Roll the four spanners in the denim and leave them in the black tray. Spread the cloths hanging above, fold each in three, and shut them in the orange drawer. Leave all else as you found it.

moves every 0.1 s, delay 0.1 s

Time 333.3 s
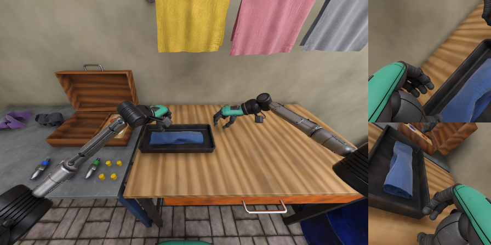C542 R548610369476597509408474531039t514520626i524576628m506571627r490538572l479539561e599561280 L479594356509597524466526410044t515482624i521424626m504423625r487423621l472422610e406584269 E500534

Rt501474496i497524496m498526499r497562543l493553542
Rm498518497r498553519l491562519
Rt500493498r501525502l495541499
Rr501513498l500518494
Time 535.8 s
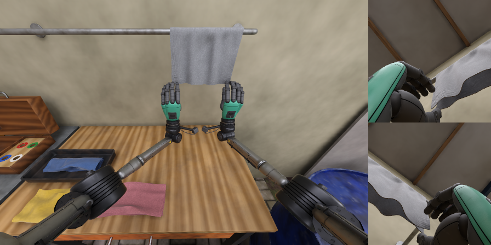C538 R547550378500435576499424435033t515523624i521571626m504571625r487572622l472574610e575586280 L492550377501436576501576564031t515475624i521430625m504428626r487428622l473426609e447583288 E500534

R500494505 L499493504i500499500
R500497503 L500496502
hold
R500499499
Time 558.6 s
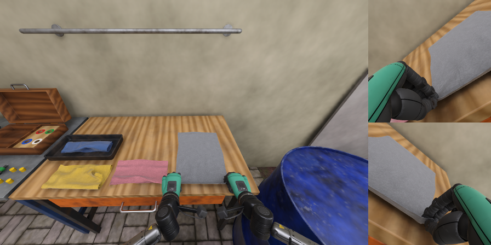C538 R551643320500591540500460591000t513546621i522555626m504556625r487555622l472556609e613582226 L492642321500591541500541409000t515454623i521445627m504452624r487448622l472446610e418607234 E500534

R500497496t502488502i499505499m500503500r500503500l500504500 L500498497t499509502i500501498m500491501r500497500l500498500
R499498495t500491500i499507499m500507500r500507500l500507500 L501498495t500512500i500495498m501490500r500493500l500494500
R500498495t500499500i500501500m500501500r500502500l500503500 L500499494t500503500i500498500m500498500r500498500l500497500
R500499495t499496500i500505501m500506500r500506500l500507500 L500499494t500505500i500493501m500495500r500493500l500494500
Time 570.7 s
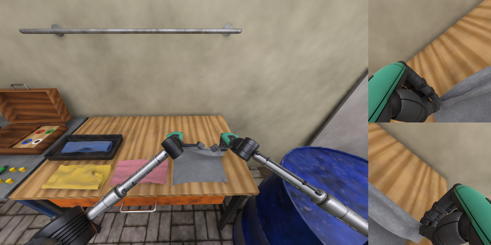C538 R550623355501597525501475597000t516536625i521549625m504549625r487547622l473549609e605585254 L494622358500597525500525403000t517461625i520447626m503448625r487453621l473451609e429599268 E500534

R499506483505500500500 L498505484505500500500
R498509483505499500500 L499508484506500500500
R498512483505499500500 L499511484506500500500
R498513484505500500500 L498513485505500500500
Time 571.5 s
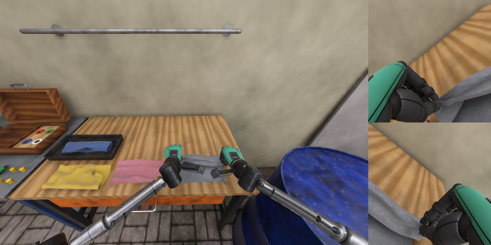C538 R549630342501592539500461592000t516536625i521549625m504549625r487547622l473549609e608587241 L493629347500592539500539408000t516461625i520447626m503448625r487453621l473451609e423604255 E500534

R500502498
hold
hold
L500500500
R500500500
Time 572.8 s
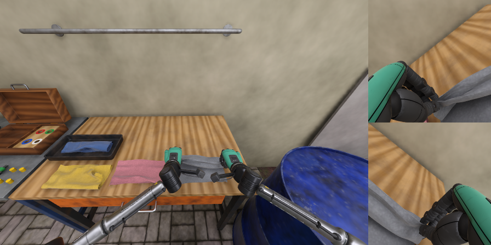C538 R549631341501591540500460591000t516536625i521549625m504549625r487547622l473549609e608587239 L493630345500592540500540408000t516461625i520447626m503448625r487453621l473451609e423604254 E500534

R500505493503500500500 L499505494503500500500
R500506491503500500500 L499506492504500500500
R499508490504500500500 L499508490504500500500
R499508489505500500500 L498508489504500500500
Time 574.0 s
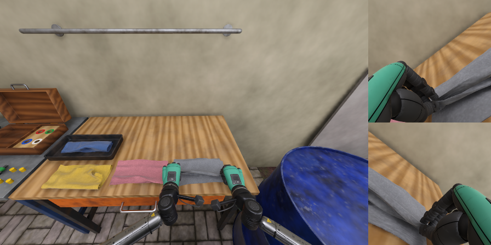C538 R548640329501584555500445584000t516536625i521549625m504549625r487547622l473549609e607590226 L491639333500583555500555417000t516461625i520447626m503448625r487453621l473451609e418605243 E500534

R499504492502500500500 L499504492
R500503494 L499503494501500500500
R500502497501500500500
hold
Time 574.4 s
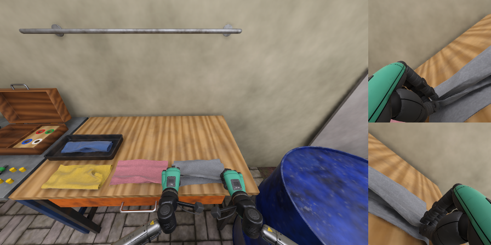C538 R548641326501582557500443582000t516537625i521549625m504549625r487547622l473549609e606590223 L491640330500582557500557418000t516461625i520447626m503448625r487453621l473451609e417605240 E500534

hold
hold
R501500498
R501500496t503534483
R500499496t502527489i498487494m501495497r500503500l499502501 L500499500t502473488i499516493m501505497r500497501l499497500
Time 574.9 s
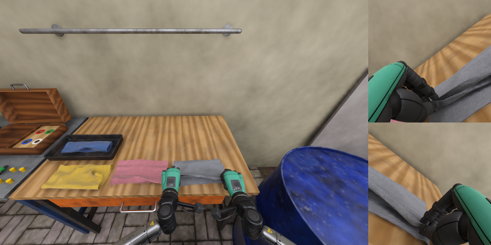C538 R548641326501582557500443582000t516537625i521549625m504549625r487547622l473549609e606590222 L491641330500582557500557418000t516461625i520447626m503448625r487453621l473451609e417605240 E500534

R500498499t500514496i499497498m500501499r500506500l499505501 L500498500t500488496i500506497m501501499r500494500l500495500
R500497500t500498500i502510501m500510501r500513500l499513501 L499497500t499504499i501494499m501492500r500491500l499488500
R501497499t500501500i503505500m500506501r500506500l501505500 L499497499t499500500i501499499m500498500r500494500l500495500
R500497497t499495500i503508499m500510500r500508500l500507500 L500498497t498507500i500494499m500494500r500492500l500493500
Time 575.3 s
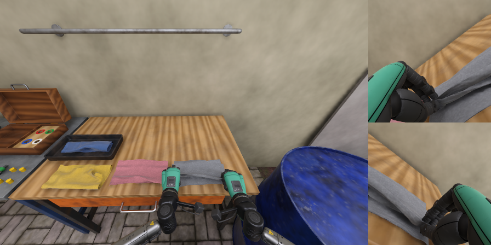C538 R548641325501582557500443582000t516538624i520554626m504553625r487553622l472556610e606590222 L491640330500582557500557418001t516461624i521445626m504445625r487447621l472445609e416605240 E500534

R500497496t500498500i501502500m500503500r500502500l501502499 L500498496t499504500i500496500m500497500r500495500
R500497496t500493500i500506500m500506500r500507500l501506499 L500497495t500508500i500492500m500492500r500492500l500493500
R500497495t500497500i499502500m500501500r500503500l500503500 L500497495t500502500i500498500m500498500r500497500l500497500
R500496494t500492500i500507500m500506500r500507500l500508500 L500496494t500506500i500494500m500494500r500494500l500493500
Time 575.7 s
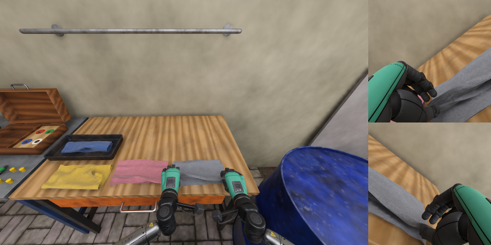C538 R548640324501582557500443582011t515534624i521560626m504561625r487561622l473562609e607589221 L491639329500582557500557418014t515467624i521439625m504439625r487439621l472438609e416605239 E500534

R500494494t500498500i500502500m500502500r500502500l500503500 L500494494t500502500i500498500m500498500r500498500l500497500
R500492495t500494500i500506500m500506500r500506500l500507500 L500491496t500507500i500493500m500493500r500493500l500492500
R500490497t500498500i500502500m500502500r500502500l500502500 L500489497t500502500i500498500m500498500r500498500l500498500
R500487499t500493500i500507500m500507500r500507500l500506500 L500487499t500507500i500494500m500494500r500493500l500493500
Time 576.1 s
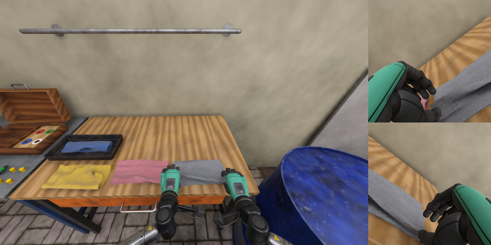C538 R548637321501582557500443582022t515528624i521565625m504566625r487566622l473568609e609587220 L491637327500582557500557418024t515472624i521434625m504433625r487433621l472431609e415605238 E500534

R500487500t500494500i500506500m500506500l500506500 L500487499i500495500m500495500
R500491500l500505500 L500491500t500505500
hold
hold
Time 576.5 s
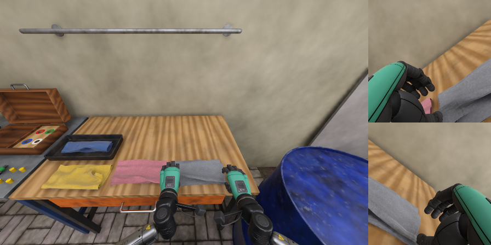C538 R548633321500582557500443582036t515522624i521573625m504573625r487573622l472576609e610585220 L491632326500582557500557418037t515479624i521427625m504427625r487427621l472425609e415605238 E500534

hold
B499500500
B492501500
B480502501
B465502501
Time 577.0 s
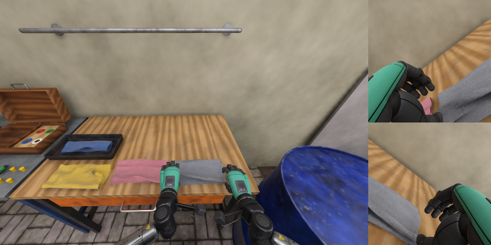C538 R548633320500582557500443582037t515521624i521573625m504573625r487573622l472576609e610585220 L491632326500582557500557418038t515480624i521427625m504427625r487426621l472424609e415605237 E500534

B453503502
B443504502
B438505502
B437505502
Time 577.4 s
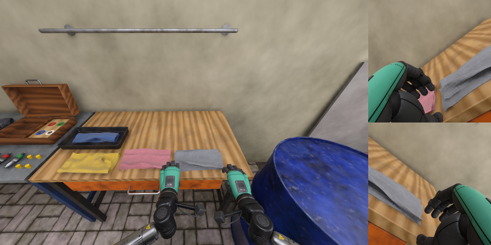C538 R548633321501582557500443582037t515521624i521573625m504573625r487573622l472576609e610585224 L491632326500582557500557418038t515480624i521427625m504427625r487426621l472424609e415605241 E500534

B441504502
B447504502
B457503502
B469502501
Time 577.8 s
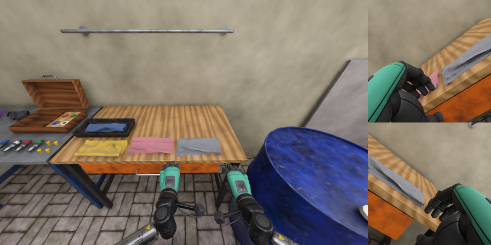C538 R548633321501582558500442582037t515521624i521573625m504573625r487573622l472576609e611585223 L491632327500582557500557418038t515480624i521427625m504427625r487426621l472424609e415605241 E500534

B484501501
hold
hold
hold
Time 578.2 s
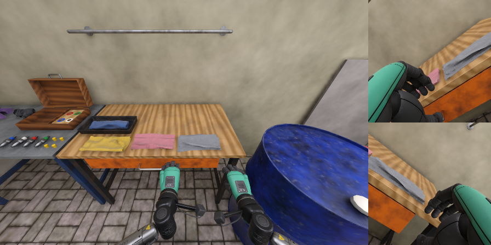C538 R548633321501582558500442582037t515521624i521573625m504573625r487573622l472576609e610585221 L491632327500582557500557418038t515480624i521427625m504427625r487426621l472424609e415605238 E500534

hold
hold
hold
hold
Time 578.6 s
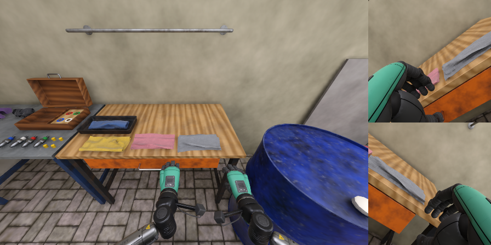C538 R548633321501582557500443582037t515521624i521573625m504573625r487573622l472576609e610585221 L491632327500582557500557418038t515480624i521427625m504427625r487426621l472424609e415605238 E500534

hold
hold
hold
E501503
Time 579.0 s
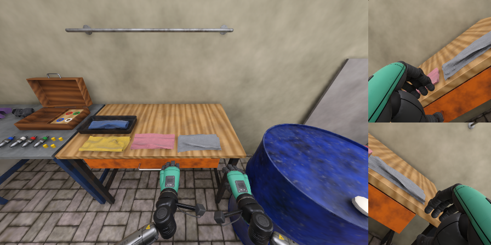C538 R548633321501582557500443582037t515521624i521573625m504573625r487573622l472576609e610585220 L491632326500582557500557418038t515480624i521427625m504427625r487426621l472424609e415605237 E500534

E508520
E518546
E526568
E527570
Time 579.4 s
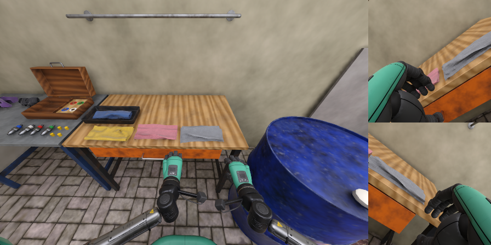C544 R551631320503582557504443582037t515521624i521573625m504573625r487573622l472576609e610583217 L495630328503582557497557418038t515480624i521427625m504427625r487426621l472424609e415603242 E502540

E519551
hold
hold
hold
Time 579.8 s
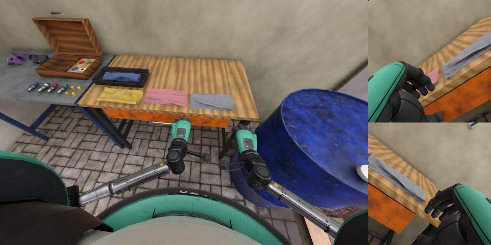C556 R558627318507582557510443581037t515521624i521573625m504573625r487573622l472576609e609579210 L502626330507582557490557419038t515480624i521427625m504427625r487426621l472424609e416599251 E507552

hold
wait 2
L494501502t500501500i500499500m500499500r500499500l500499500
L488502505501500500500
L482504508
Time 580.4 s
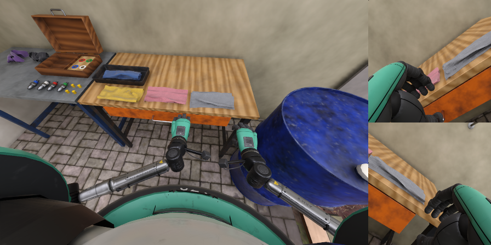C556 R558627318507582557510443581037t515521624i521573625m504573625r487573622l472576609e608579210 L501626331507582557490557419039t515480624i521426625m504426625r487426621l472424609e416598251 E507553

L478506509501501500500
L475508511502501500500
L474510513
L475511513502500500500
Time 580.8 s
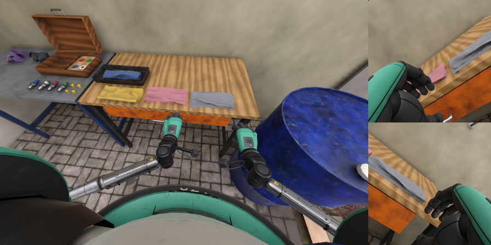C556 R558627318507582557510443581037t515521624i521573625m504573625r487573622l472576609e609579210 L492629335508581559489559420040t515480624i521426625m504426625r487426621l472424609e409595251 E507553

L476513513502500500500e485490503
L477514513502500500500
L479515514502500499500
L481516514
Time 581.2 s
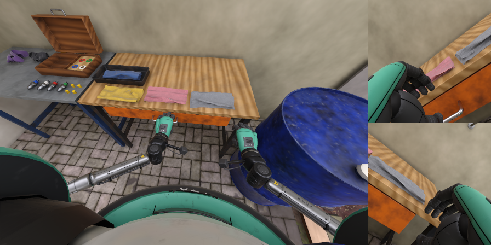C556 R558627318507582557510443581037t515521624i521573625m504573625r487573622l472576609e609579210 L482634341508579561489561422040t515480624i521426625m504426625r487426621l472424609e403591252 E507553

L482518514501500500500
L483520514
L485522514501500500500
L487522513502500500500
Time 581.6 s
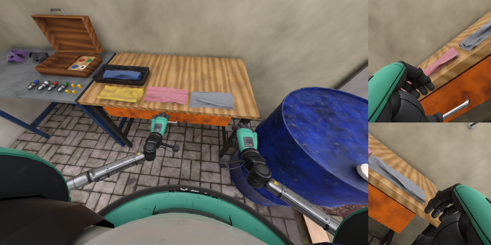C556 R558627318507582557510443581037t515521624i521573625m504573625r487573622l472576609e609579210 L475642347509578562489563423040t515480624i521426625m504426625r487426621l472424609e402590253 E507553

L489521512
L492518509
L495513507
L498507504
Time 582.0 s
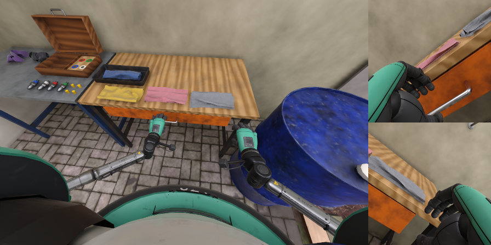C556 R558627318507582557510443581037t515521624i521573625m504573625r487573622l472576609e609579210 L471650352509577563489564424040t515480624i521426625m504426625r487426621l472424609e404592254 E507553

hold
hold
hold
L500500502499500500500t500495500i500505500m500505500r500505500l500505500
L500501504497500500500t501491499i500504500m500503500
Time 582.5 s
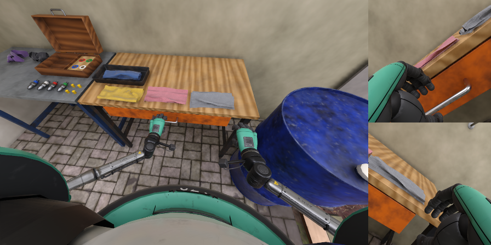C556 R558627318507582557510443581037t515521624i521573625m504573625r487573622l472576609e609579210 L471652353509577563489564424039t515480624i521426625m504426625r487426621l472424609e405592254 E507553

L500503507495500501500t500498500i500501500r500501500l500501500
L501504509493500501500t500497500i500502500m500502500r500501500l500501500
L501504510492500501500t501489498i500507499m500505499
L502503510492500501500t500498500i500502500m500501500
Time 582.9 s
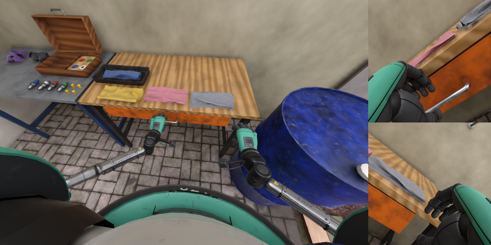C556 R558627318507582557510443581037t515521624i521573625m504573625r487573622l472576609e609579210 L471653356508582557489557419029t515474624i521430625m504430625r487429621l472427609e406592256 E507553

L502502507494500500500t500504500i500499500
L501501505496500500500t499507501
hold
hold
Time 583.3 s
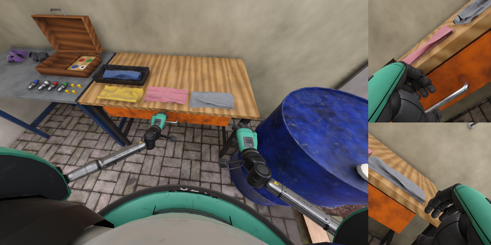C556 R558627318507582557510443581037t515521624i521573625m504573625r487573622l472576609e609579210 L471654358507586550488551415029t515475624i521431625m504431625r487430621l472428609e407592260 E507553

L500500500
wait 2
L500501501
L500503502
L500504503
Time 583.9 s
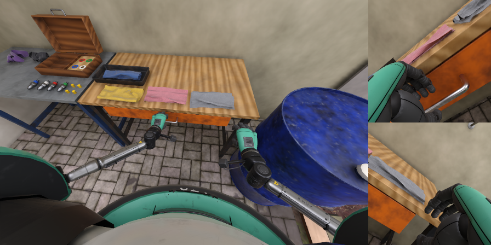C556 R558627318507582557510443581037t515521624i521573625m504573625r487573622l472576609e609579210 L471655359507586550488551415030t515475624i521431625m504430625r487430621l472428609e407592260 E507553

L501504503
L500505503
L500505503
L500505503499500501500
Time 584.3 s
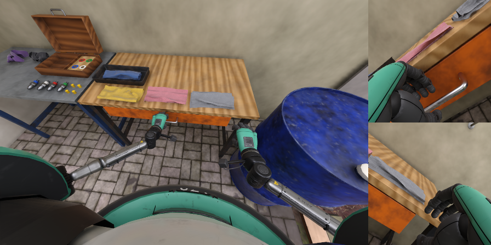C556 R558627318507582557510443581037t515521624i521573625m504573625r487573622l472576609e609579210 L471657360507586550488551415030t515475624i521431625m504430625r487430621l472428609e409592261 E507553

L501505503
L501504503
L500504503
L500504503e502500504
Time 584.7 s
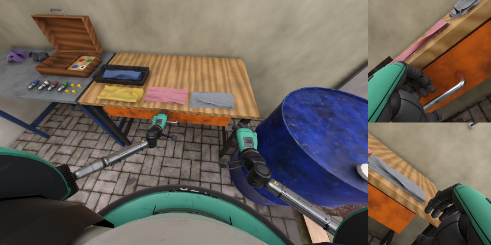C556 R558627318507582557510443581037t515521624i521573625m504573625r487573622l472576609e609579210 L472659361506587549488550414030t515475624i521431625m504430625r487430621l472428609e410593262 E507553

L501505503e503500504
L500505503
L501504502
L500503502
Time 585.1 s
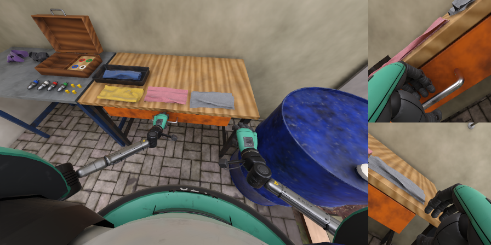C556 R558627318507582557510443581037t515521624i521573625m504573625r487573622l472576609e609579210 L472661362507587549488550414030t515475624i521431625m504430625r487430621l472428609e412593263 E507553

L500502501
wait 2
Lt500499500m500501500r500501500l500501500
Lt500495500i500504500m500505500r500505500l500505500
hold
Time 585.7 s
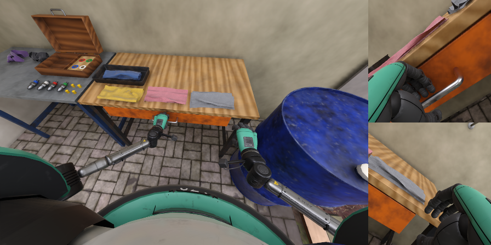C556 R558627318507582557510443581037t515521624i521573625m504573625r487573622l472576609e609579210 L472662363506587549488550414030t515475624i521431625m504431625r487430621l472428609e413594263 E507553

Lt500496500i500504500m500505500r500505500l500505500
Lt500496500i500504500m500505500r500505500l500506500
Li500504500m500505500r500505500l500506500
Lt500497500i500504500m500506500r500505500l500506500
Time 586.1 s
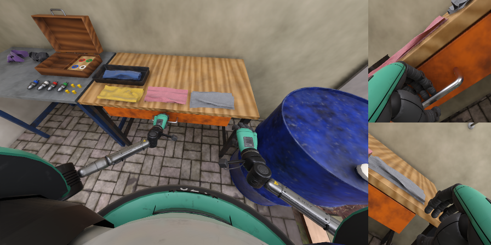C556 R558627318507582557510443581037t515521624i521573625m504573625r487573622l472576609e609579210 L472662363506587549488550414018t515470624i521436625m504437626r487437622l472435609e413594263 E507553

Lt500496500i500504500m500506500r500505500l500506500
Lt500496500i500504500m500506500r500503500l500506500
Lt500496500i500504500m500501499r501500500l501506500
Lt500496500i500505500
